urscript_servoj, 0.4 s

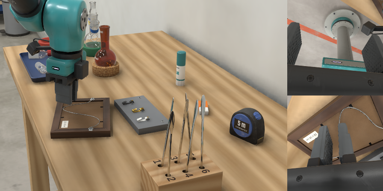R joints -28 56 81 -17 53 -78, 670 59 908, -3 7 -100, 88 47 0, 13. L joints -12 33 80 -21 72 20, 674 236 1112, 0 0 -100, 0 -100 0, 94. Camera 141 -813 1349, 61 69 -40, 75 -66 1
servoj([-0.4854, 0.9802, 1.4215, -0.2904, 0.9246, -1.3688]) # right
rq_move(219) # right
servoj([-0.2154, 0.5756, 1.4046, -0.3595, 1.2589, 0.3435]) # left
rq_move(0) # left

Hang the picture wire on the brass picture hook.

servoj([-0.4606, 1.0210, 1.3922, -0.2300, 0.9035, -1.4275]) # right
